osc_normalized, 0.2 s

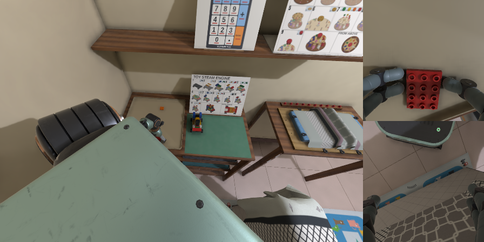R 102 -331 687, 0 0 -100, 97 26 0, 126, tips 0 -75 146, 12 74 147, -12 74 147. L 303 475 806, 0 0 -100, 16 -99 0, 52, tips 0 35 131, 12 -34 133, -12 -34 133. Base. Head 44 56. Camera 101 49 1685, 40 39 -83, 69 -72 0

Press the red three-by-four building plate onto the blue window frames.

[0.000, 0.000, 0.000, 0.000, 0.000, 0.000, -1.00, 0.000, 0.000, 0.000, 0.000, 0.000, 0.000, 0.000, 0.000, 0.000, 0.000, 0.000, 0.000, 0.000, 0.000, 0.000, 0.34, 0.000, -0.016, -0.008, 0.000, 0.016, -0.008, 0.000, 0.016, -0.009, 0.000, 0.000, 0.000, 0.000, 0.000]
